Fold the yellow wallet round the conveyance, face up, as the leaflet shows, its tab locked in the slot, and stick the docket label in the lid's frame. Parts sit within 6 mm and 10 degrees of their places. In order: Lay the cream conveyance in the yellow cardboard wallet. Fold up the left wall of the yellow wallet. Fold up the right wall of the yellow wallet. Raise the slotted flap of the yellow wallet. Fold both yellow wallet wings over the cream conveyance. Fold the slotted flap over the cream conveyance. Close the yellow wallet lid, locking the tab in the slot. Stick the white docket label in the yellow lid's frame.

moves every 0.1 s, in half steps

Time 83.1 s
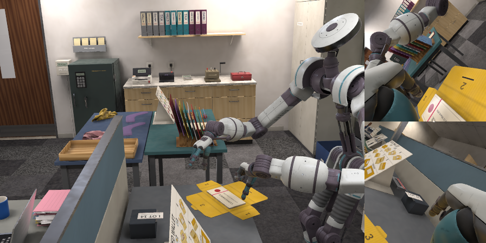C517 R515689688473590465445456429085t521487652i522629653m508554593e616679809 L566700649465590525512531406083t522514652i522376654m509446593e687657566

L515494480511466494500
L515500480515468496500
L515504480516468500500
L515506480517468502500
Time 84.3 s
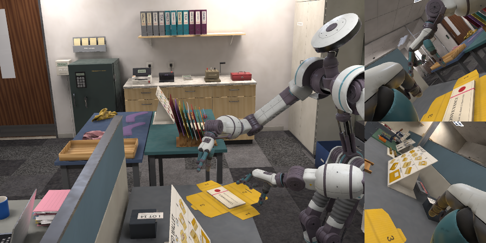C517 R523690680481594471463466413085t521487652i522629653m508554593e607672807 L574703637449583524569556453083t522514652i522376654m509446593e720655563

R536510458516470497500 L515508480516466500500e586614600
R537516460516468495500 L515510480516464500500e586620621
R536516458517468496500 L514510479514464501500e576614634
R536522458517468496500 L515512480514464501500e566606645
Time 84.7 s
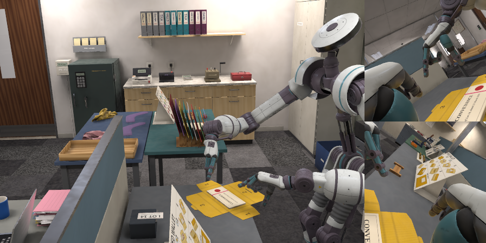C517 R531693671489597480484478404085t521487652i522629653m508554593e600668799 L577704633443580521577560478083t522514652i522376654m509446593e737678585

R537528457517470496500 L516510482516466500500e554598652
R537528460516470497500 L515510480516466500500e542588656
R538532458516470497500 L513510481516466500500e530576658
R536534458517470496500 L511512486513466500500e519566660
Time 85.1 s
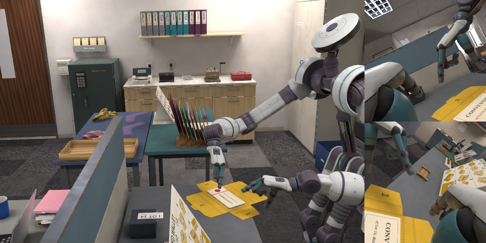C517 R540699663494599490506490401085t521487652i522629653m508554593e595665789 L580705629439577517579561505083t522514652i522376654m509446593e746695615

R537538457517468496500 L508520488511468501500
R537542460517470496500 L505532491510470500500
R534540462515472496500 L499542496506476501500e494530616
R528536467513476497500 L494550502501480502500e492520594
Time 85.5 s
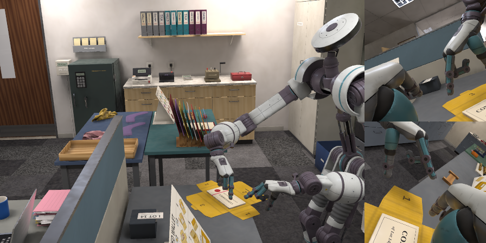C517 R548708654497600501528501404085t521487652i522629653m508554593e591663775 L581711626435576509575561526083t522514652i522376654m509446593e747704643

R521528475510484500500 L491550505498484501500
R513516484506490501500 L491542505498488501500
R506506495 L495524504
R502504499502498499500
